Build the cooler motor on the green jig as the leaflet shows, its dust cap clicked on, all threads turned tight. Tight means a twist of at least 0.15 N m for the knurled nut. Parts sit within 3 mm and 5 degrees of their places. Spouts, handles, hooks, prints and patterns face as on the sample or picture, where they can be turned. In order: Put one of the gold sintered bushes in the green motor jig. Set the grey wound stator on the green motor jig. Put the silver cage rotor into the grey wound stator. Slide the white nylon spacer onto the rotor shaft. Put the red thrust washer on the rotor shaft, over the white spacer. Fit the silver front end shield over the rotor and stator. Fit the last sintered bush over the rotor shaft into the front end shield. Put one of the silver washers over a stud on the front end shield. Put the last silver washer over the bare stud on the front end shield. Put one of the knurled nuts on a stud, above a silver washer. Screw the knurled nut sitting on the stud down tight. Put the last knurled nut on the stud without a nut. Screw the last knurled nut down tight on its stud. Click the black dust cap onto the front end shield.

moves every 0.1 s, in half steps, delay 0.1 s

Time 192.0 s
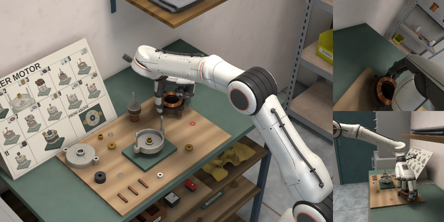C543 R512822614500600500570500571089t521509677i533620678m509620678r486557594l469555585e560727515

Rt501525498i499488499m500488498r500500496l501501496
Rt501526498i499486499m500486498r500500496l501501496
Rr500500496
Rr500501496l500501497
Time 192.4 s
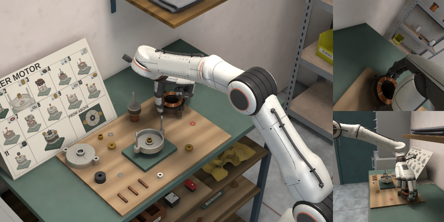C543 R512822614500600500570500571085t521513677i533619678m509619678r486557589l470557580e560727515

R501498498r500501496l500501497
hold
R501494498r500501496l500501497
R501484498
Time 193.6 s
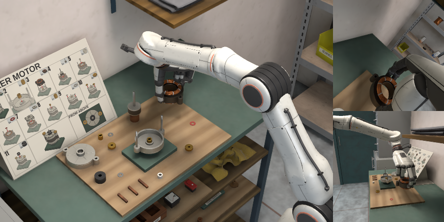C543 R510803609500600500556500583084t521513677i534619678m509618678r485560579l469559572e567716506

R489454463499464502500
R489460463499464502500
R489462463500464500500
R489464463500464500500
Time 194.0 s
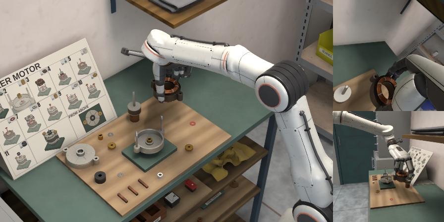C543 R507795601500600500531500595084t521513677i534619678m509618678r485560579l469559572e574708497

R489466463499464502500
R489468463499464502500
R490472464500466503500
R489474466500468503500
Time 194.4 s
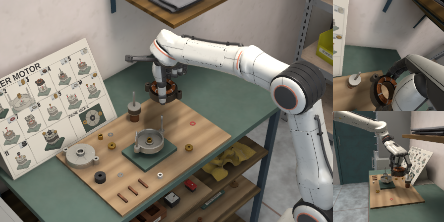C543 R504790593501600500503500600084t521513677i534619678m509618678r485560579l469559572e581703490

R489476469499470502500
R491478473499474502500
R494482475499474502500
R494482475499476502500
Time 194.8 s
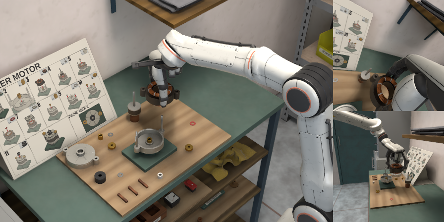C543 R502787586500600501480499598084t521513677i534619678m509618678r485560579l469559572e587701484

R494482475499476502500
R493482474499476502500
R493482474499474502500
R492484471499472502500
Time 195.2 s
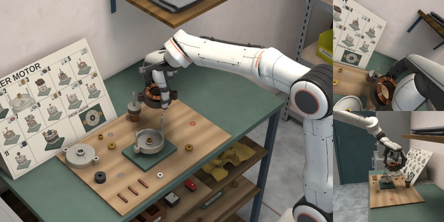C543 R500785581500600501461500592084t521513677i534619678m509618678r485560579l469559572e590699481

R489486469499470502500
R489486466499468502500
R489488463499466502500
R489488463499464502500
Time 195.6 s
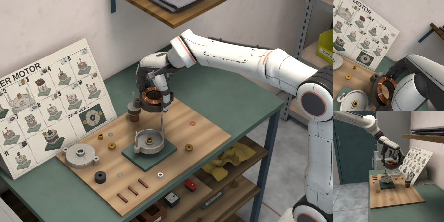C543 R497783574500600501441500581084t521513677i534619678m509618678r485560579l469559572e593698479

R489492466497464500500
R490498467497468500500
R491502470497472500500
R493506474499476502500
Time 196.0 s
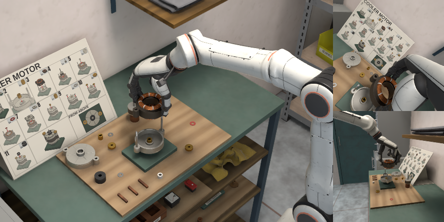C543 R495783568501600501424500565084t521513677i534619678m509618678r485560579l469559572e595698477

R495508483498484503500
R499508489496490502500
R501506493
R501502496
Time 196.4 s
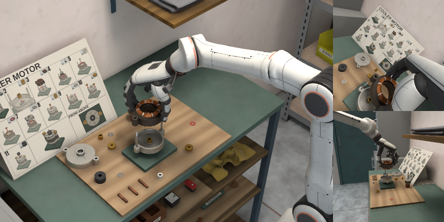C543 R493787563500600500414500551084t521513677i534619678m509618678r485560579l469559572e594698478

R501496498499500502500
hold
hold
hold
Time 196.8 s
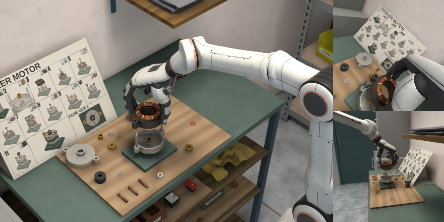C543 R493788563500600499414500550084t521513677i534619678m509618678r485560579l469559572e594698478

R506494492503500500500
R510500485506500499500
R507504488506500499500
R504504495
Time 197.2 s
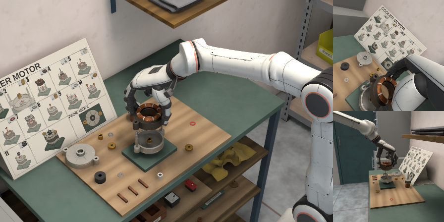C543 R493789562500600501414500550084t521513677i534619678m509618678r485560579l469559572e595698477

R501502498
R501502498
R503502500
R503502500
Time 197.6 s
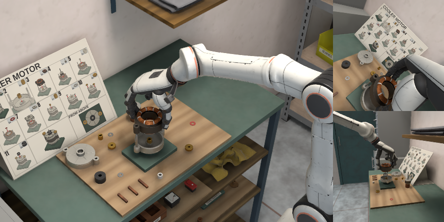C543 R494792561500600503414499550084t521513677i534619678m509618678r485560579l469559572e595698477

hold
R502496497
hold
hold
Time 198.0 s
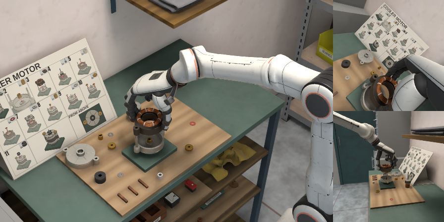C543 R494793561500600503414499550084t521513677i534619678m509618678r485560579l469559572e595698477

R504506498
R504520498
R502536497
R502542497t503526498m499486497r500501500
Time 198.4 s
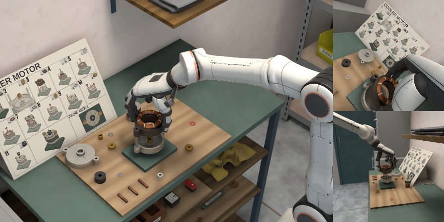C543 R494796561500600503414499550084t521513677i534619678m509619678r485560579l469559572e594698478

R502538497
R502528497
R502516497
R502508497
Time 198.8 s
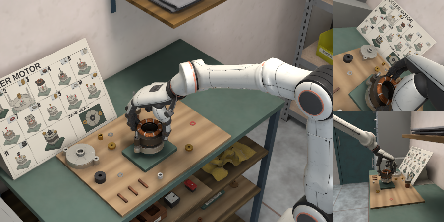C543 R494806561500600503414499550084t521513677i533619678m508618678r486561580l469559572e592699480

R502502497
R502498497
hold
hold
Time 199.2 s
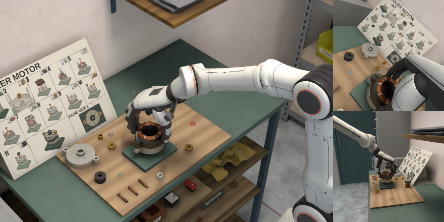C543 R494808561500600503414499550084t521513677i533619678m508618678r486561580l469559572e591699481

hold
R501498498t501513500i499493500m500493499
Rt500499500i500499500m500499500
Ri500501500m500501500
Rt500499500i500502500m500502500
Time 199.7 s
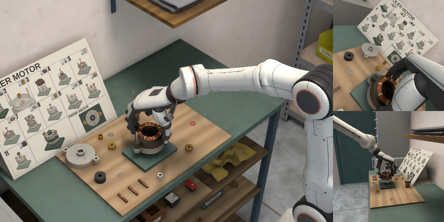C543 R494809561500600503414499550086t521512677i533619678m508619679r486561580l469559572e591699481

Rt500499500i500502500m500502500
Rt500498500i500503500m500503500
Rt500493500i500508500m500509500r500500504l501498504
Rr500499506l500498504
